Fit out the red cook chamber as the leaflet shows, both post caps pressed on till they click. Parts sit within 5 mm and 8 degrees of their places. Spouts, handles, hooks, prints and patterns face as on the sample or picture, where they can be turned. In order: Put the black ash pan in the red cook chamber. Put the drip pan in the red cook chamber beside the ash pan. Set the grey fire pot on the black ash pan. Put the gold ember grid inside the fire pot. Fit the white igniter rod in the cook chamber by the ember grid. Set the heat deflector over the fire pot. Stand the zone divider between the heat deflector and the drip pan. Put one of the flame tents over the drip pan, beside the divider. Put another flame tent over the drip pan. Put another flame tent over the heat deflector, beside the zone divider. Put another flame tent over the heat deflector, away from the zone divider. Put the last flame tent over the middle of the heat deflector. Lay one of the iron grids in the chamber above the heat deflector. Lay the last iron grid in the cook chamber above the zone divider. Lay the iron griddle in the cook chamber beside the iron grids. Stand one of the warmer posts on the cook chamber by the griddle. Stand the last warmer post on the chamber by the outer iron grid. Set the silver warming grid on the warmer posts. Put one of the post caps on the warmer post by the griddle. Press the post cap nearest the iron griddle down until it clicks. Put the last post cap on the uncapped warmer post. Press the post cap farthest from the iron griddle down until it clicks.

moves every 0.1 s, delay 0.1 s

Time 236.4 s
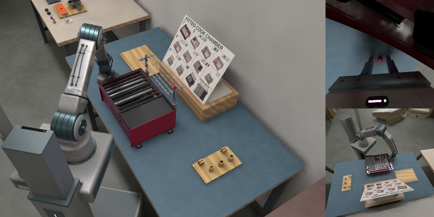C547 R418813575500600499450499413037e423684523

R500500500
hold
hold
R500498500
R500487500500498500500
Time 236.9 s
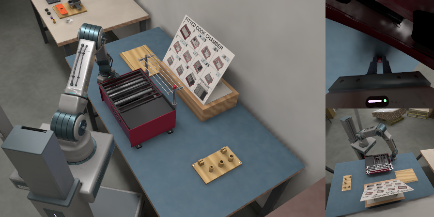C547 R418813575500600499450499413014e422684523

R501474500500496500500
R506461500500493500500e510476482
R511453501500489500500
R517450501500486500500
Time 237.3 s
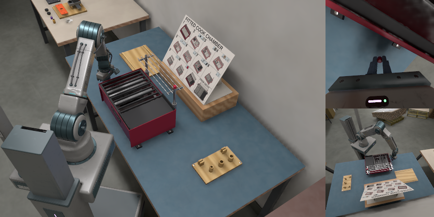C547 R419801576500600500457500410014e426675516

R520451501500484501500
R523453501500482501500
R526456501500481500500
R528459501500482500500e517488481
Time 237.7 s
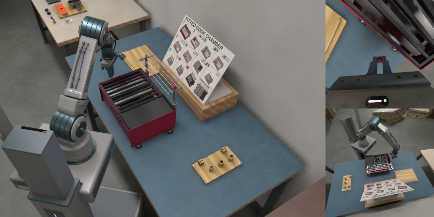C547 R428780576499600500481500402014e432666506

R529462501499482500500e518491482
R531464502499482500500e516493484
R532465502500481500500e514495486
R535465501500481500500e515496486
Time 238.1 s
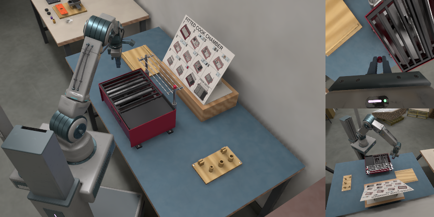C547 R441763576500600499508499400014e439662499

R538466501500482499500e515499488
R541469501500483499500e516502491
R544472502500483500500e517505494
R547475502500485500500e518508498
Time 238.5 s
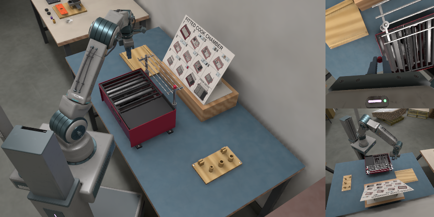C547 R460748577500600500537500407014e446663494

R547481502499487500500e518511500
R535494502500491500500e515511502
R521505501500495500500e510509503
R509507500500498499500e505505502
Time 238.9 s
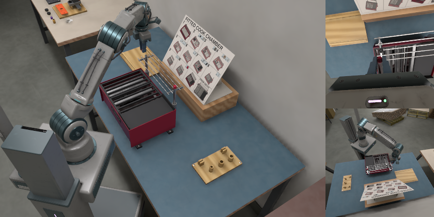C547 R474744577500600499549500413014e452667495

hold
R500500500
hold
R500501500
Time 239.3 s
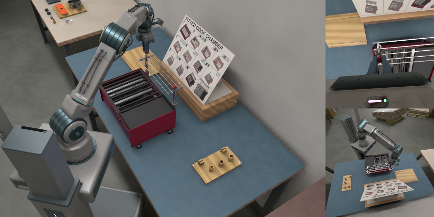C547 R476745577501600499550499413014e453667495

R500505501
R500508501
R500506501
R499502500
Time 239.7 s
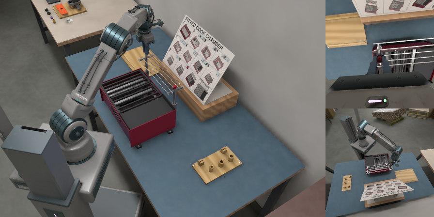C547 R476747578501600499550499413014e453668496

hold
hold
R500505500
R500508500
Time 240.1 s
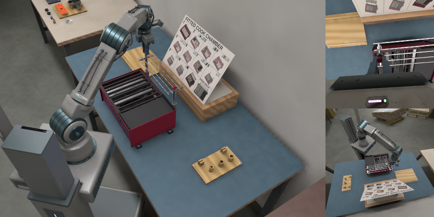C547 R475748578501600499550499413014e453668496

R500506500
hold
hold
R500502500
R500503500
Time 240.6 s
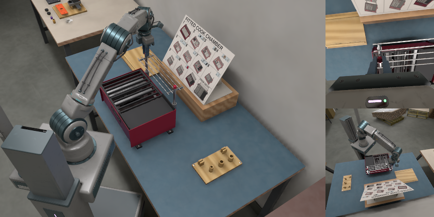C547 R476750578501600499550499413014e453669496

hold
R501502500501500500513
hold
hold
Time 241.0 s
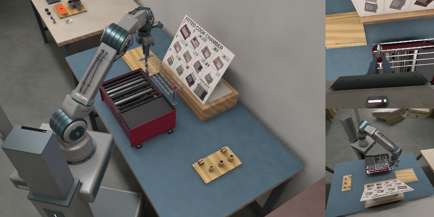C547 R476750578501600500550500413014e453668496

hold
hold
hold
R500498500
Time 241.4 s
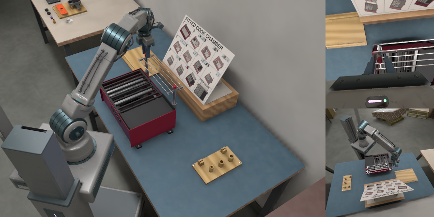C547 R476750578501600500550500413027e453669496

R499491500
R499485501500500500473
R499488500499500500500
hold
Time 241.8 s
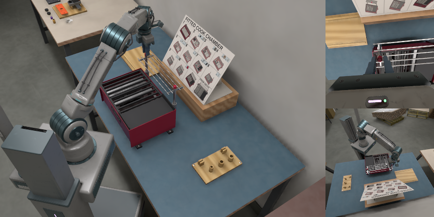C547 R476746578501600500550500413014e452668495

R500503500
R500505500
R500504500
R500502500
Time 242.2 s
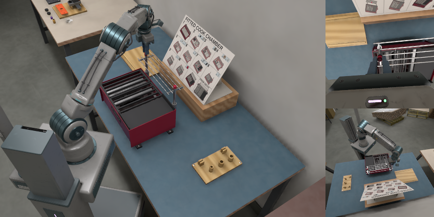C547 R475747578501600499550499413014e453668496

hold
hold
R500501500
R500502500
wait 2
R500506500
R500511500
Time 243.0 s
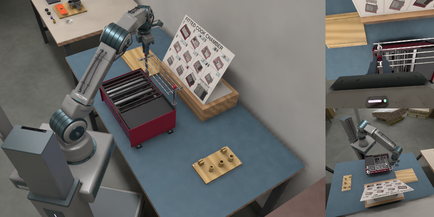C547 R475748578501600500550499413014e453668496

R500516499
R500520499
R501520500
hold
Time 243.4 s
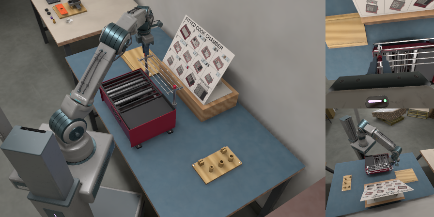C547 R475748578501600501550500413014e453668496

hold
hold
R500509499
R500499499
R501492500
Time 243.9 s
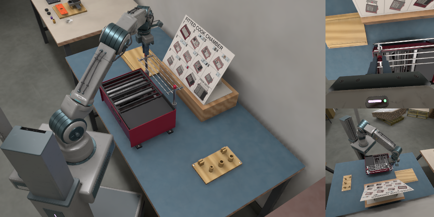C547 R475748578501600500550500413014e452668496

R500484499500500500540
R499473498500500500540
R497466495499500500540e496491493
R492464486499500500526
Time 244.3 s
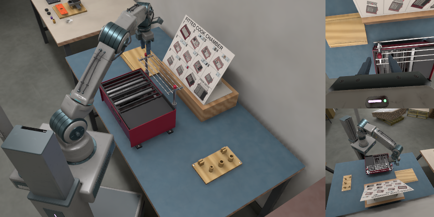C547 R475740577501600500550499413068e451665494

R487466474500500500500
R481475463
R478487458
R477494456
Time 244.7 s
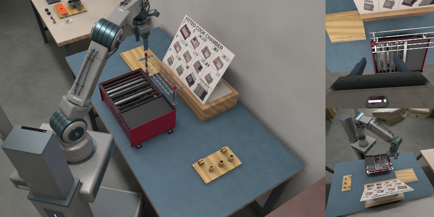C547 R469728565501600500550499413080e443652480

R478495456
R482495464
R488497474
R494499487
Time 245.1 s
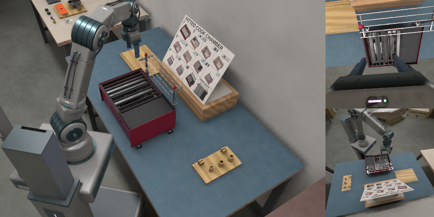C547 R460725549501600500550499413080e433643467

hold
hold
hold
hold
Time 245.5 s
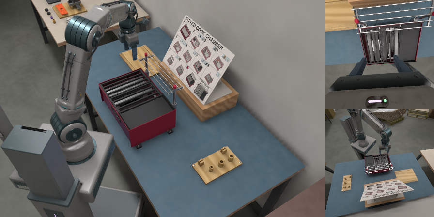C547 R459725547501600499550499413080e432643467

hold
hold
hold
hold
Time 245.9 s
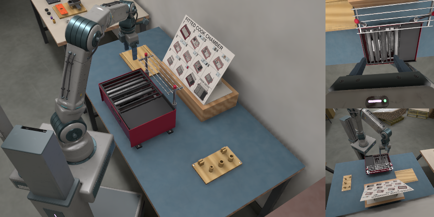C547 R459725547501600499550499413080e433643467

hold
hold
hold
hold
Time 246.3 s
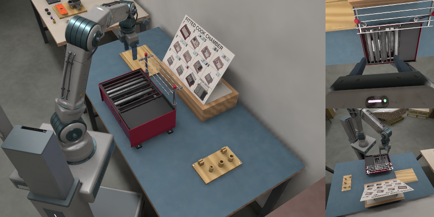C547 R459725547501600499550499413080e433643467

done
